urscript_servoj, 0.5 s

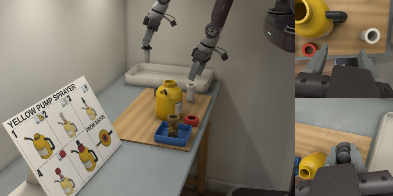R joints -10 65 1 59 0 34 0, 676 -77 298, 35 6 -93, 18 -98 0, 29. L joints -23 25 64 74 10 -2 -9, 439 29 186, 29 -12 -95, -38 -92 0, 70. Torso joints 912. Camera 453 1504 694, 12 -91 -39, -99 -14 0
servoj([-0.1814, 1.1342, 0.0138, 1.0351, -0.0080, 0.5932, 0.0053]) # right
rq_move(176) # right
servoj([-0.4027, 0.4353, 1.1143, 1.2966, 0.1675, -0.0276, -0.1607]) # left
rq_move(65) # left
set_torso([0.912])

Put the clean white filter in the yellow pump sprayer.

servoj([-0.1821, 1.1314, 0.0133, 1.0365, -0.0082, 0.5950, 0.0059]) # right
rq_move(209) # right
servoj([-0.5960, 0.7825, 0.8759, 1.1708, 0.1491, -0.0081, -0.1380]) # left
set_torso([0.910])
